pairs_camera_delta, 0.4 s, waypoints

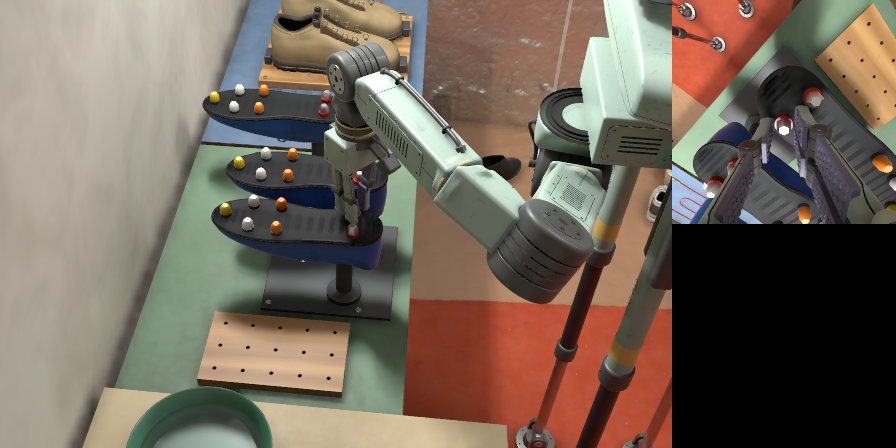R 30 -32 1334, 0 72 70, -78 44 -45, 22. Base. Camera 1869, 0 -71 -70

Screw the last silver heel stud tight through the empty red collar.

position x=+0 y=+0 z=+0 rotation rx=+0.0 ry=-37.3 rz=-36.4 | base forward=+0 left=+0 turn_left=+0.0
